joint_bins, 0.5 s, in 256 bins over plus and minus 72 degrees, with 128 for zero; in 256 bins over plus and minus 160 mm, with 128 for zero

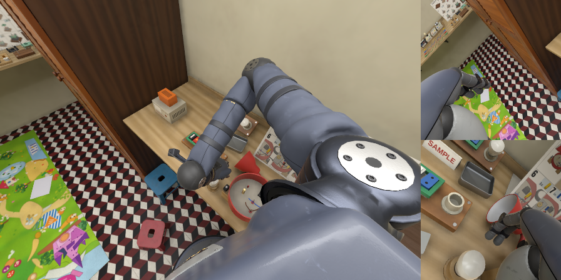R joints 81 32 -124 130 -119 104 7, 317 -212 110, 0 0 -100, 19 -98 1, 56, tips 15 11 124, 24 82 125, 7 82 125, -10 40 66, -22 39 60. L joints 113 51 -75 117 84 -98 65, 472 186 514, 0 0 -100, -100 0 0, 96, tips 15 12 123, 21 -106 124, 4 -106 125, -13 -107 122, -28 -104 102. Torso joints 793. Base. Head -36 54. Camera 109 -43 696, 48 -35 -81, -59 -81 0

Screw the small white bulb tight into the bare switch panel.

125 127 126 124 125 126 127 133 128 132 128 128 126 128 128 126 128 128 128 128 128 128 127 128 128 128 128 128 128 128 255 128 128 128 128 128 128 128 128 128 128 128 128 128 128 128 128 128 128 128 128 128
